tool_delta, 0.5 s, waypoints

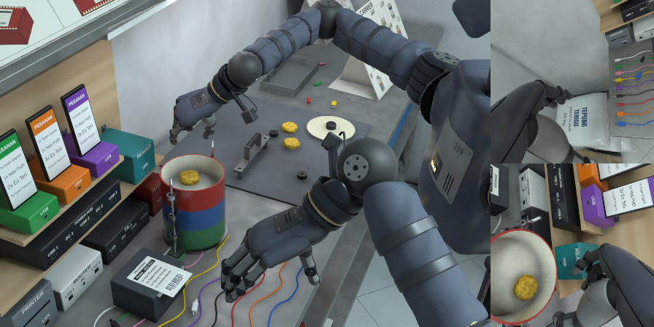R -112 719 1164, -14 91 38, -93 1 -36, 40, tips 15 9 124, 15 84 125, 6 43 74, -10 40 66, -22 39 59. L 49 599 597, 0 100 0, 100 0 9, 96, tips 15 12 123, 21 -106 124, 4 -106 125, -13 -107 122, -28 -104 102. Base. Camera 973, 1 56 83, 100 -2 0

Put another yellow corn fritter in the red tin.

R481416443494523471499t500500500i500500500m500500499r500500500l500500500 L500500499500500500500
